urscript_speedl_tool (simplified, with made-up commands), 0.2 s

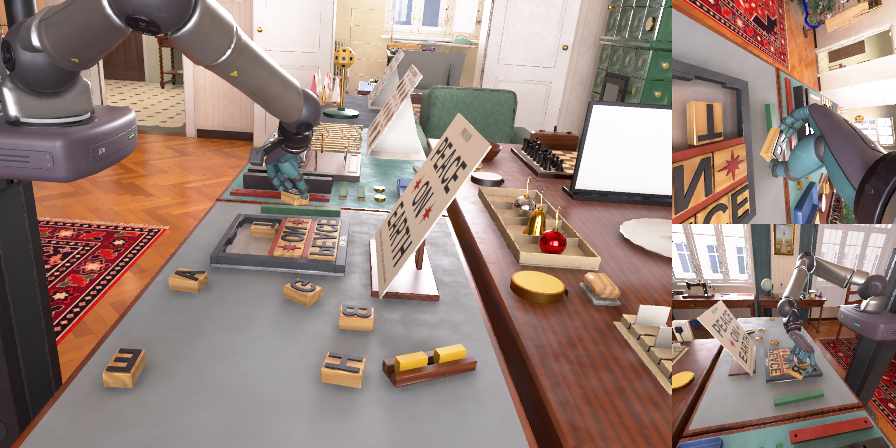R -69 355 1098, 35 88 31, -68 1 74, 45, tips 15 17 124, 24 78 125, 7 75 125, -10 43 56, -22 42 51. Base. Camera 434, 2 36 93, 100 -5 0

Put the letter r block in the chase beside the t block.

speedl(in_tool([0.199, -0.051, -0.097, -0.60, 0.11, -1.18]), a=5)
rq_move(176)
set_thumb([0.000, 0.000, 0.000])
set_index([0.000, 0.000, 0.000])
set_middle([0.000, 0.000, 0.000])
set_ring([0.000, 0.000, 0.000])
set_little([0.000, 0.000, 0.000])
set_base([0.000, 0.000, 0.00])
